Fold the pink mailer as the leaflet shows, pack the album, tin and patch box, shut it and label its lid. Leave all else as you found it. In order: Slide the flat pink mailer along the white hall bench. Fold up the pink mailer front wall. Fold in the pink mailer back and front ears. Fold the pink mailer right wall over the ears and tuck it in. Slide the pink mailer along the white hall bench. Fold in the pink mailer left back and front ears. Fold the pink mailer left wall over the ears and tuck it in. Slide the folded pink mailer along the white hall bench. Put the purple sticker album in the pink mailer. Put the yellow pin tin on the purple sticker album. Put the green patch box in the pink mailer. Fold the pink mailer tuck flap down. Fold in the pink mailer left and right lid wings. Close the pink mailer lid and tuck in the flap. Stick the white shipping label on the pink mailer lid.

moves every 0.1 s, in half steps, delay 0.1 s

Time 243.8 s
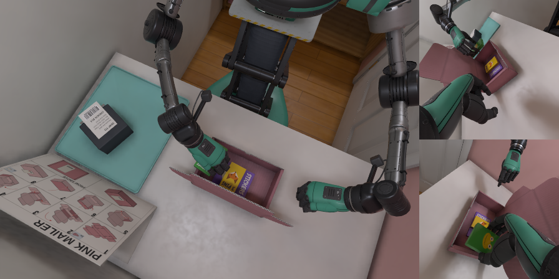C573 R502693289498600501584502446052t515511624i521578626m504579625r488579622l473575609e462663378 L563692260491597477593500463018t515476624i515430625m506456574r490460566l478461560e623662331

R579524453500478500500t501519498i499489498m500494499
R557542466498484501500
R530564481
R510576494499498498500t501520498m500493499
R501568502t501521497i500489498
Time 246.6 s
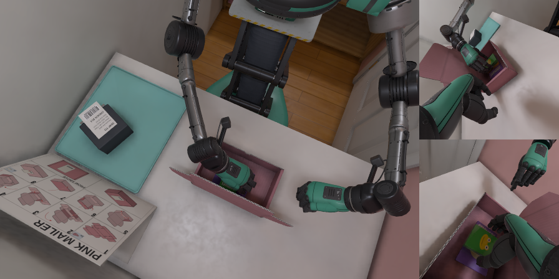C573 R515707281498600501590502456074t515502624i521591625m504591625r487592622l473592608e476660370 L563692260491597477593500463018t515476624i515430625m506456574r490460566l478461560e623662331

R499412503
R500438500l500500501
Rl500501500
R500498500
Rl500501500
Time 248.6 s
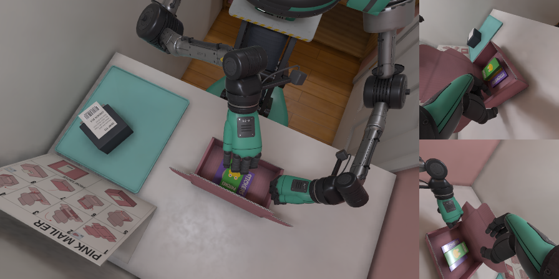C573 R514646283497599490503490401032t515523624i521571625m504571625r487572622l472574609e462643366 L545699266491597477593500463018t515476624i515430625m506456574r490460566l478461560e616666332

R475474438495538498500 L482538508
R464494424497532499500 L491544505
R461504419497528499500 L497542502
R473506444497518499500 L500526500
L500508500
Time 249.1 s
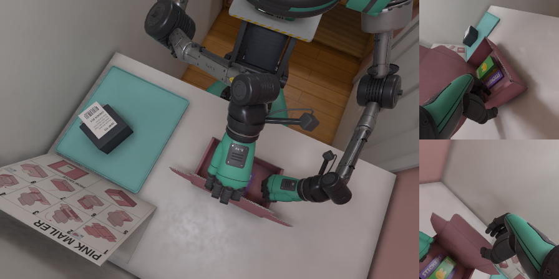C573 R507641265495599489472488405033t515523624i521571625m504571625r487572622l472574609e470632359 L542709268491597478593500463018t515476624i515430625m506456574r490460566l478461560e613669334

R497500499
hold
hold
hold
R501502497
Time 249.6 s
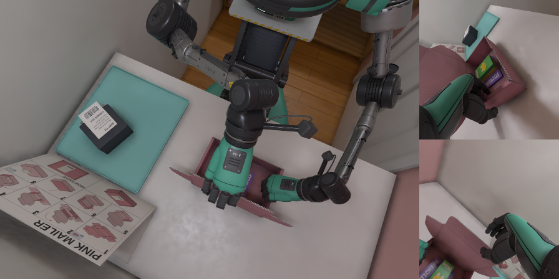C573 R506642264495599488471487405033t515523624i521571625m504571625r487572622l472574609e471631359 L542709268491597477593500463018t515476624i515430625m506456574r490460566l478461560e613670334

hold
R500500500
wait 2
R503522496t500505500i500495500m500495500r500494500l500495500 L503500498t500494500i500505500
R504544491 L507500496
R503554489t500505500i500495500r500494500l500495500
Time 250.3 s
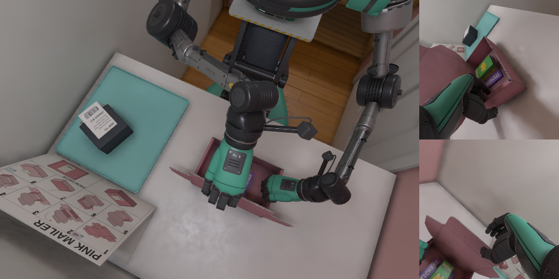C573 R506643264495599488471487405032t515523624i521570625m504571625r487571622l472573609e472632359 L542709267491597477593500463017t515476624i515431625m506456574r490460566l478461560e613670334

R501548493t500504500i500495500m500495500r500494500l500495500 L502498499t500495500i500505500
R498538497t500504500i500495500m500495500r500494500l500495500 Li500505500
R497524499t500504500i500495500m500495500r500494500l500495500 Lt499496500i500505500
R497512499t500504500i500495500m500495500r500494500l500495500 Lt500496500i500501500
Rt500504500i500495500m500495500r500494500l500495500 Lt500495500
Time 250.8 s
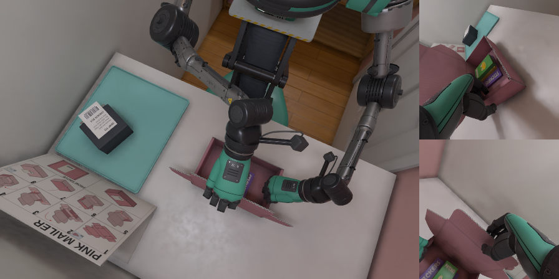C573 R506655262495599488471487405016t515531624i521562625m504562625r487561622l472565609e472637360 L543709267491597477593500463006t515468624i515437626m506457574r490460566l478461560e613669334

Rt500504500i500495500m500495500r500494499l501495500 Lt500495500
Rt500505500i500495500m500495500r500494499l501495500 Lt500495500
Rt500505500i500495500m500495500l500495500 L500504500t500495500
Rt500505500i500495500m500495500r500497500l500495500 L500508500t500495500
Rt500502500m500498500l500495500 L500510500t500496498i501507498
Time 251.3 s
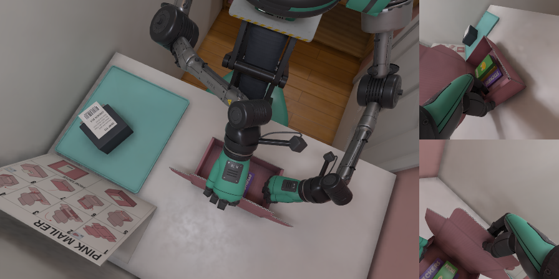C573 R506655262495599488471487405002t515537625i521554626m504554625r487552621l472556609e472638360 L543710267491597477593500463000t515460625i515437626m506456574r490460566l478461560e613669334

R501500502498500501500t501511496i499493497m500498499r500497500l500495500 L500508500t502485493i503518494m500500497r500500498l501499498
R502502503486500508500t502522490i498488494m500496497 L501508502t503475487i505528488m500500497r500500497l501500497
R504504507469500515500t503530485i498484492m501494496e468524520 Lt504471485i506529486m500500497l501500497
R506504510462500519500t503528486i499483492r501496498 L503506501i505527487m500500497r500500497l501500497
R504506511461500520500i500481492m501493497r501494497l501498499 Lm500500497r500500497
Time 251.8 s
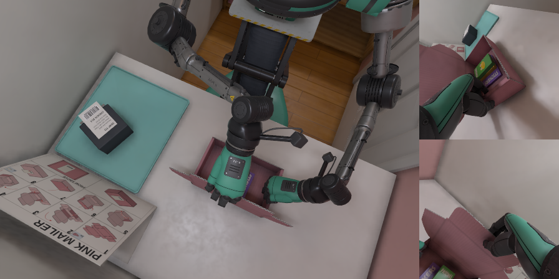C573 R506655262489597478472476407000t515540624i519553625m504552624r487550622l472551609e469640362 L543711267491597477593500463000t515459623i516440625m506456571r490460564l479461557e613670335

R503508510461500520500m500492496 Lt504473486m500500497l500500498
R504510507460500518500t503527487 Lm500500497r500500497l500500498
R505512504460500518500i499482492m500493497
R504516503461502520500 Lm500500497r500499497l500499498
R503520501461502520500e493522516
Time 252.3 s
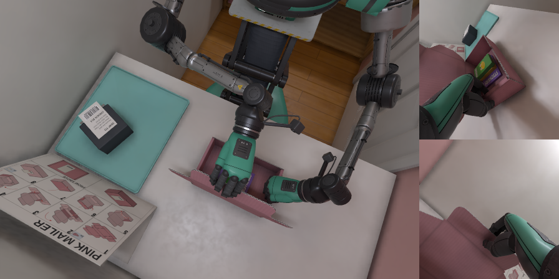C573 R507656264473578443481438424000t517540624i522553626m504551624r487549621l472551609e463649369 L543711267491597477593500463000t515458623i516440625m506456567r490460559l479461554e613670335

R503526501461500520500 Lt505473486m500500497r500499498l500499498
R503532501461500520500
R504540503461500520500
R505546504461502520500t500527487m500494497 Lm500499499r499499499l500499499
R505552504461502520500e523524503
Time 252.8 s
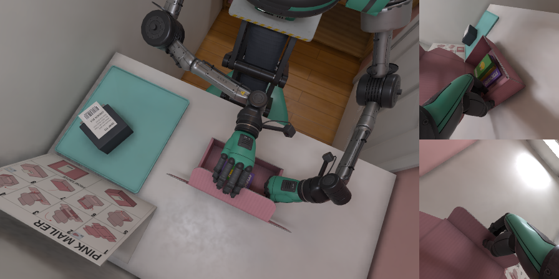C573 R507660265462547420494413452000t517541624i524553626m504551625r487549621l473550609e463656373 L543711267491597477593500463000t515458623i516440625m507456563r490459557l478459552e613670334

R504554503461500520500e530520500
R504552503465500520500e535520497 Lr500498499
R503538501479500512500
R502518499495500503500
R501496497517500493500
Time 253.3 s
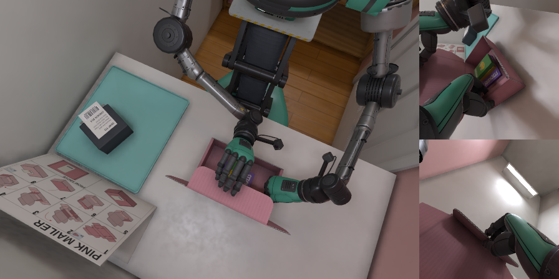C573 R508667266457517411506403479000t517540624i524553626m503551625r487548621l473549608e468659372 L543711267491597477593500463000t515458623i516440625m507455563r490457556l478458551e613670334

R501480497533500486500
R502472499540502482500t500528487i496481491r501497499
R502470499540502482500
R502472499540500482500e484480495
R499474498538500481500e486478492
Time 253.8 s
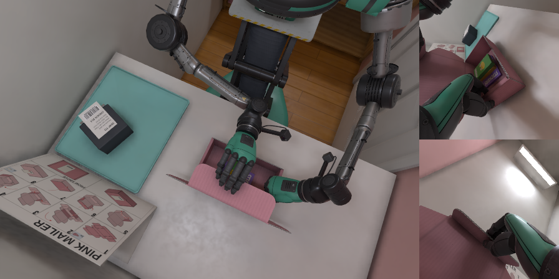C573 R509663267460542418496410456000t516540624i519553626m503551625r487548621l473549608e464657373 L543711267491597477593500463000t515458623i516440625m507455563r490457556l478458551e613670335

R497476499538500481500e494480490
R500480500534500483500e499482489
R500486500522500490500
hold
hold
